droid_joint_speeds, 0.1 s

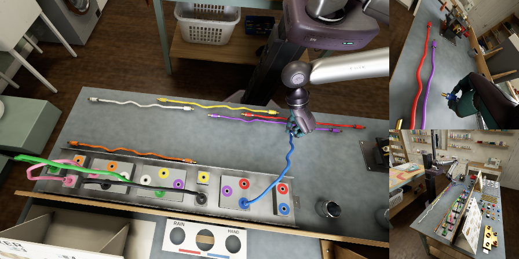R joints -35 89 -67 121 -50 -96 26, 443 -48 901, 17 -11 -98, 54 84 0, 1, tips 15 36 123, 17 60 125, 7 45 63, -11 43 55, -22 42 51. Torso joints 804. Base. Camera 753 -376 1506, -41 -5 -91, -13 99 1

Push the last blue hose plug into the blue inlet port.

[0.03, 0.04, 0.08, -0.03, 0.05, 0.03, -0.04, 1.00, 0.000, 0.000, 0.000, 0.000, 0.000, 0.000, 0.000, 0.000, 0.000, 0.000, 0.000, 0.000, 0.000, 0.000, 0.000, 0.000, 0.000, 0.000, 0.00]
